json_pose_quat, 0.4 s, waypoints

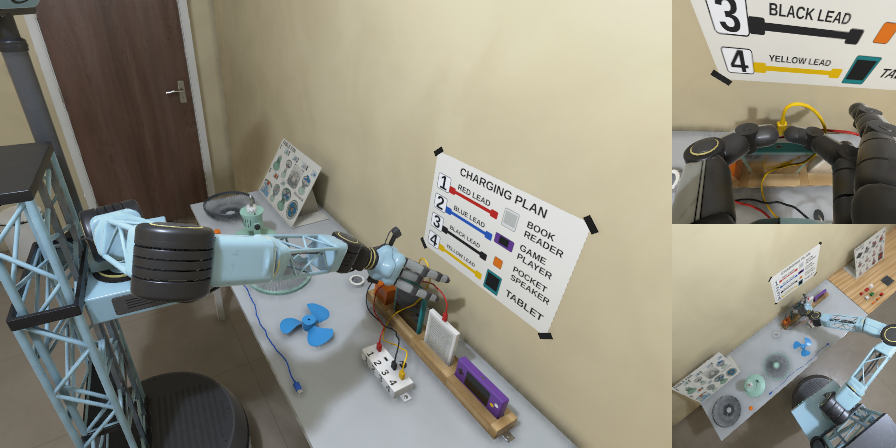R 811 -272 235, 88 0 -47, 3 -100 5, 6, tips 0 -19 157, 30 94 177, 0 10 162, -30 94 177. Base. Camera 206 -1011 940, 36 78 -52, 91 -41 2
{"arm": {"position": [0.811, -0.272, 0.235], "rotation": [0.016, 0.856, 0.027, 0.516], "gripper": 0.006, "thumb": [0.000, -0.019, 0.157], "index": [0.030, 0.094, 0.177], "middle": [0.000, 0.010, 0.162], "ring": [-0.030, 0.094, 0.177]}, "base": [0.000, 0.000, 0.000]}

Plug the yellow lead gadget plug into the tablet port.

{"arm": {"position": [0.803, -0.271, 0.225], "rotation": [0.015, 0.855, 0.024, 0.517], "gripper": 0.000, "thumb": [0.000, -0.014, 0.155], "middle": [0.000, 0.003, 0.158]}}
